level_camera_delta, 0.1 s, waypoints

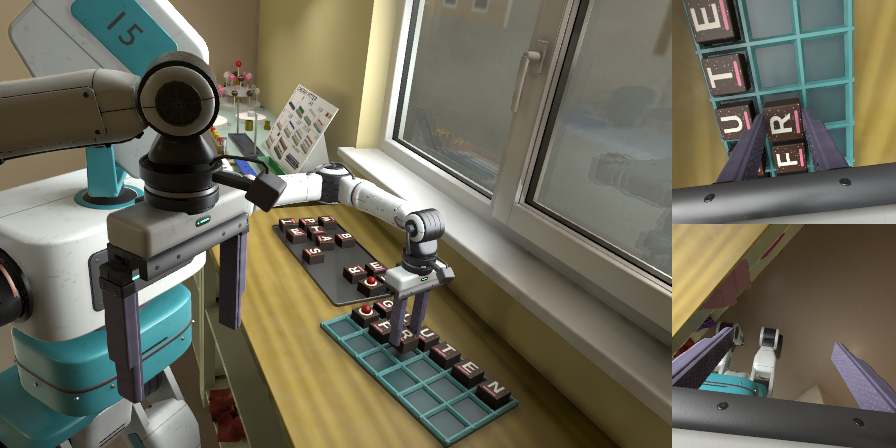R -118 356 435, 0 100 0, -49 0 -87, 128. L 218 670 919, 1 100 -1, -81 0 -59, 46. Base. Camera 726, 4 42 91, 99 -10 0

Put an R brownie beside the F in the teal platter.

R500500500 L500519500501501501499 B500500500
